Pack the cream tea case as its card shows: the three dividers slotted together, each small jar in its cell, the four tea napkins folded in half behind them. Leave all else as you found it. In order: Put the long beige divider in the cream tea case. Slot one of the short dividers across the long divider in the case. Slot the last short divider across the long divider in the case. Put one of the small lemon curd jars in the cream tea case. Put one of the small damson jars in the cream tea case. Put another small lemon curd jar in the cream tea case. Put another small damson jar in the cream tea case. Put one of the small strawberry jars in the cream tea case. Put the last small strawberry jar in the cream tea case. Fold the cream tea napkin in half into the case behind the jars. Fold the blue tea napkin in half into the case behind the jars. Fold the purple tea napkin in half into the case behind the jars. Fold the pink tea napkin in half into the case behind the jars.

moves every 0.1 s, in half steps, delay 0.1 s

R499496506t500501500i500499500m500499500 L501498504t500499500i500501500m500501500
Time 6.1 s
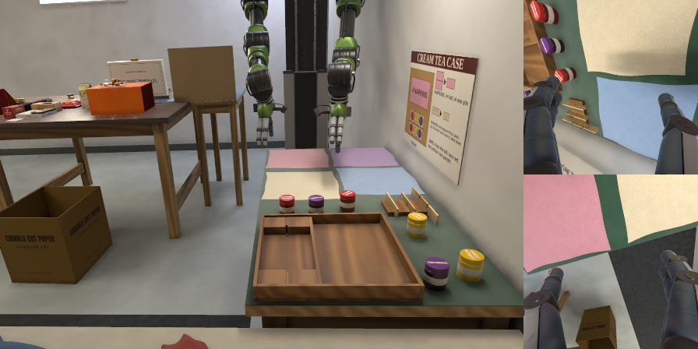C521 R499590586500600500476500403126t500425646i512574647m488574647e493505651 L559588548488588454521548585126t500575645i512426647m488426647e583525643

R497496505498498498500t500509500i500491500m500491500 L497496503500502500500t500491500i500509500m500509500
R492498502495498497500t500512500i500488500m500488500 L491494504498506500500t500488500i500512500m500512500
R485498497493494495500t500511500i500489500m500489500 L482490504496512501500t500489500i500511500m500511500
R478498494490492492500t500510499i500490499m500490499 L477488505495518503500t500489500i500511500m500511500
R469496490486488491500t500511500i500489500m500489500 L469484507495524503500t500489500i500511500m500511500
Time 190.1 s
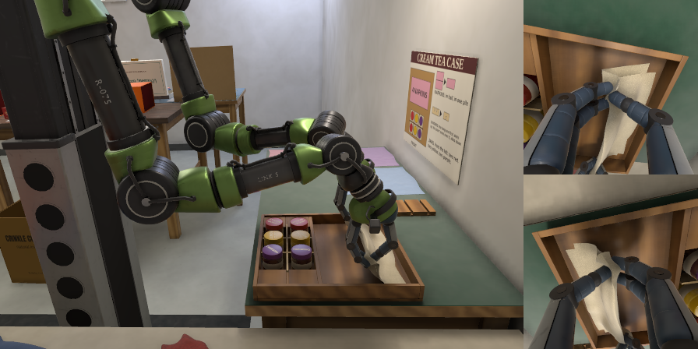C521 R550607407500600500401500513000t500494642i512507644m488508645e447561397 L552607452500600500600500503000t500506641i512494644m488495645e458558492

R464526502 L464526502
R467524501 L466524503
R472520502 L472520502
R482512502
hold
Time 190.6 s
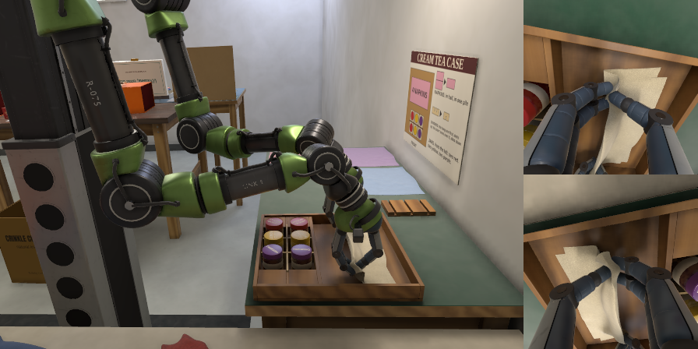C521 R543612407500600499401500513000t500494642i512507644m488508645e440562396 L545612452500600500600500503000t500506641i512494644m488495645e453560495

R494504501 L496502501
hold
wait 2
Rt500512494i500491496m500490496 Lt500490495i500508496m500510495
Rt500501499i500500499m500499499 Lt500499500i500499500m500500499
Rt500489503i500510502m500509502 Lt500511503i500489502m500489501
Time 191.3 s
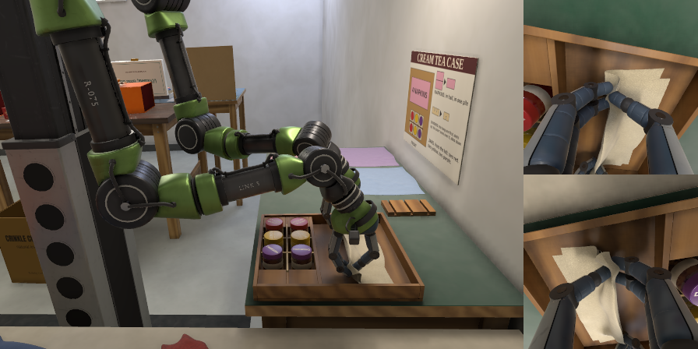C521 R542613408500600500401500513000t500494642i512507644m488508645e439562396 L544612452500600500600500503000t500506641i512494644m488495645e452560495

Rt500484504i500513503m500512502 L498502500t500516504i500486502m500485501
Rt500484504i500513503m500512502 Lt500516504i500486502m500485502
Rt500492501i500507501m500507501 Lt500508502i500493501m500491501
Lm500497501
hold
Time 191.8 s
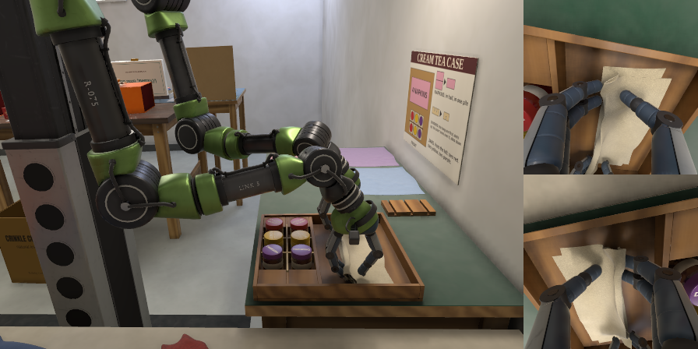C521 R542613408500600500401500513024t500478646i512520647m488520647e439562396 L544612452500600500600500503025t500522646i512480646m488480646e452560495

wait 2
R494500499 L494500501
R488498501 L488498501
R480496500 L480496502
R476494501 L476494501
R474494501 L472494502
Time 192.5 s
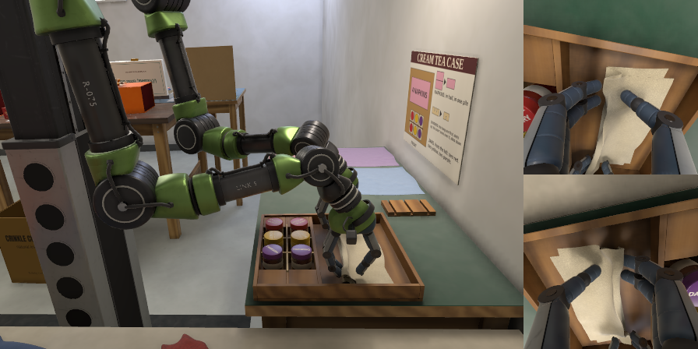C521 R540612407500600500401500513025t500478645i512521647m488520647e437562396 L542612452500600500600500503025t500522646i512480646m488480647e450560496

R474492501 L472492502
R474488501 L474488501
R474480503 L474482503
R476474503 L478474503
R480468502 L480468502
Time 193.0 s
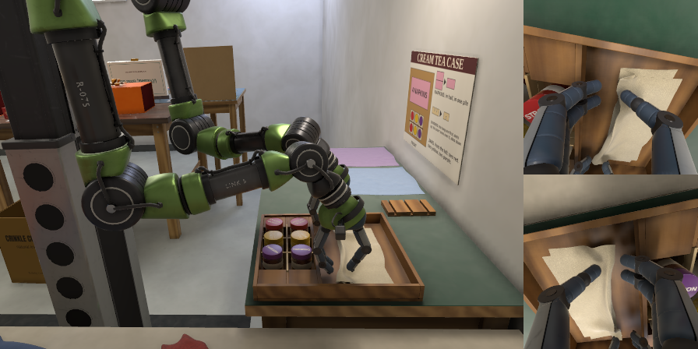C521 R535609408500600500401500513025t500478645i512521647m488521647e433562395 L538609453500600500600500503025t500522646i512480646m488480647e447561498

R486460501 L484460501
R490450500 L490450500
R494438501 L496438499
R498426500 L498426500
R500422500 L500422500
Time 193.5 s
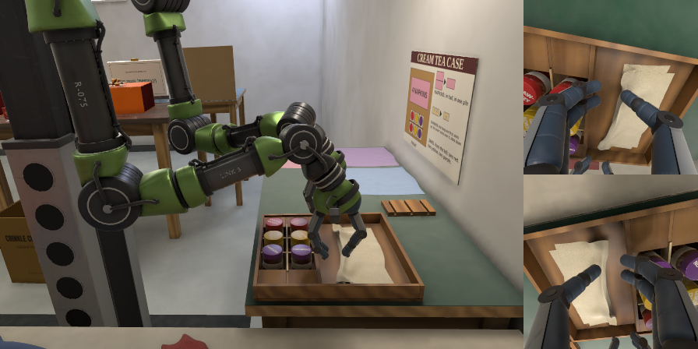C521 R533600408500600500401500513025t500478645i512521647m488521647e432562395 L536600453500600500600500503025t500522646i512480646m488480647e446561498

R500426500 L500426500
R500438500 L500438500
R498454500 L498454500
R498470500 L498470500
R498484500 L498484500
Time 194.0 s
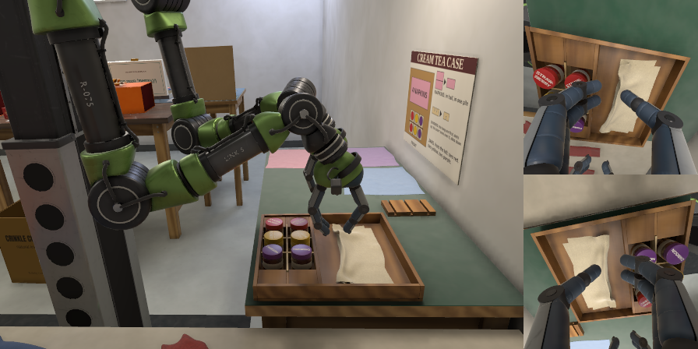C521 R534586408500600500401500513025t500478645i512521647m488521647e436562396 L536586453500600500600500503025t500522646i512480646m488480647e450560496

hold
hold
hold
hold
R504506501t500491500i500508500m500509500 L504506501t500508500i500492500m500492500
R510514500t500488500i500512500m500512500 L512514499t500512500i500487500m500487500
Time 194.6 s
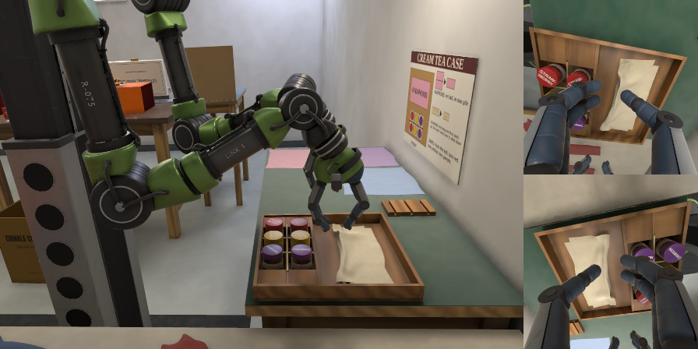C521 R533585408500600500401500513026t500478645i512521647m488521647e437562396 L536585453500600500600500503025t500522646i512479646m488479647e450560496

R520526500t500489500m500511500 L524526499
R528538498500498500500 L535538499
R536548498 L542548497500502502500
R545556499 L551556497
R549562498 L556560496
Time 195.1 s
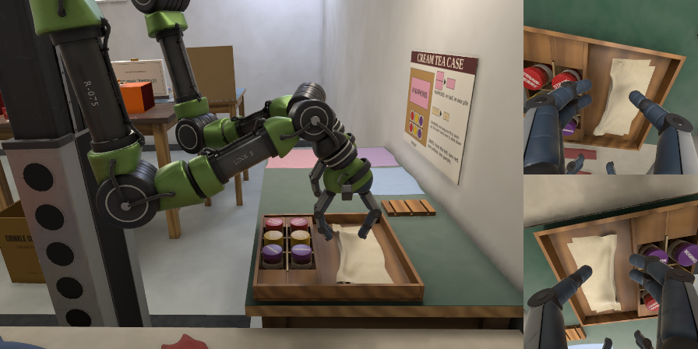C521 R539592408500600499401500513049t500466645i512532647m488533647e439562396 L542591452499600500600501503050t500534646i512467647m488467647e453560495

R549564498 L559562498
R544560497502498498500 L554560497498500500500
R536556496 L547556498
R526548499 L536550496498502500500
R516542501 L524544499500502500500
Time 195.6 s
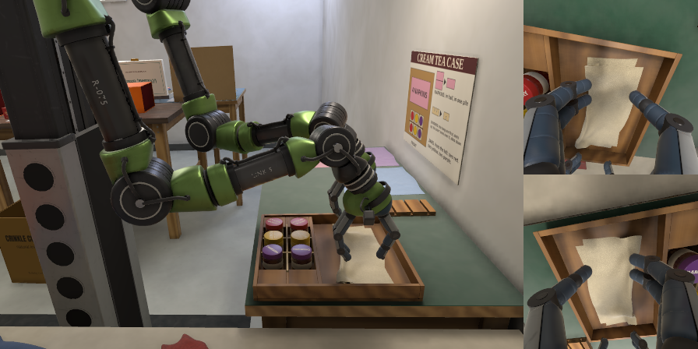C521 R548603407500600500401500512050t500466645i512533647m488533647e445561397 L553603451498600500600502502050t500534646i512467646m488467647e460558492

R508540500 L516540499
R504538501 L508540500
R502538500 L504540501
R500536500 L500538502
R500534500 L498534500
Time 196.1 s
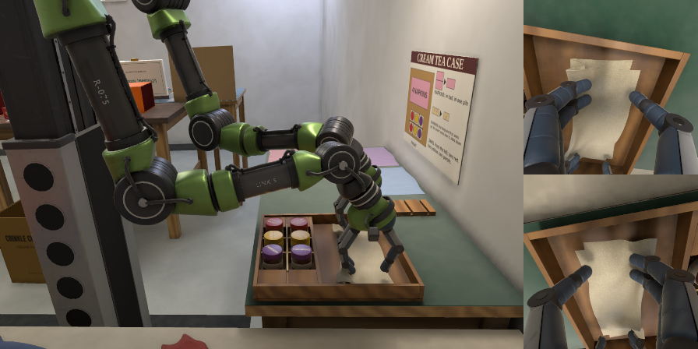C521 R550611407500600500401500512050t500466645i512533647m488533647e447561397 L556611451498600500600502502050t500534646i512467646m488467647e463557491

R498528500 L498530500
R498520500
hold
hold
Lt500501500
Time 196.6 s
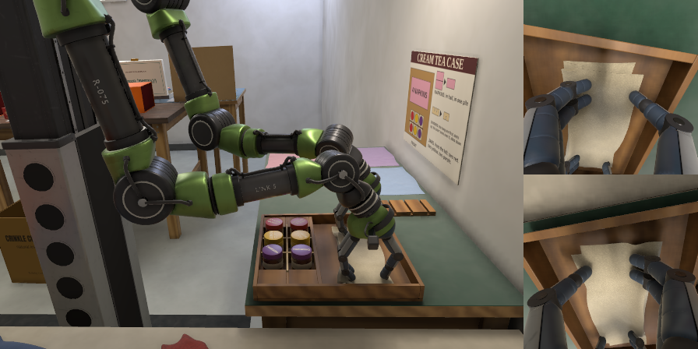C521 R550615407500600500401500512049t500466645i512532646m488533647e447561397 L556615451498600500600502502050t500534645i512467646m488467647e463557491

Ri500501500
Lm500501499
R502506500t500505500i500496500m500495500 L502506500t500495500i500505500m500506499
R508506500 L508506500m500505500
R512506499t500505500 L510506500m500505500
Rt500504500i500496500m500495500 L508506500t500496500i500505500m500504500
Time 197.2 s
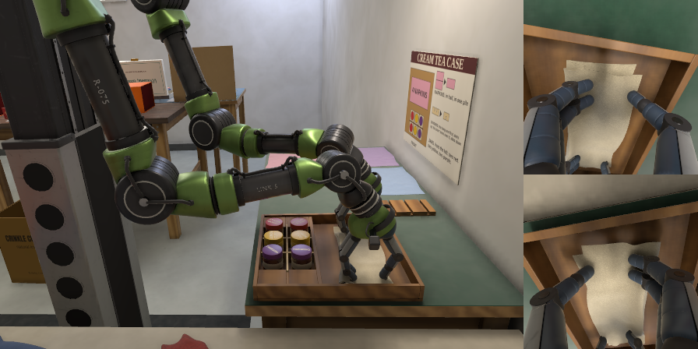C521 R551615407500600500401500512042t500470645i512530646m488530646e448560397 L557615451498600500600502502042t500529645i512470646m488471646e464556490

Rt500501500i500500501m500499500 Lt500497500i500503500
Rt500508498i500494499m500493499 L500506500t500488497i500510498m500509498
Rt500516495i500487497m500487497 Lt500481494i500516496m500515496
Rt500519493i500484496m500485496 Lt500485495i500513497m500512497
Rt500512496i500489498 Lt500494499i500506499m500506499
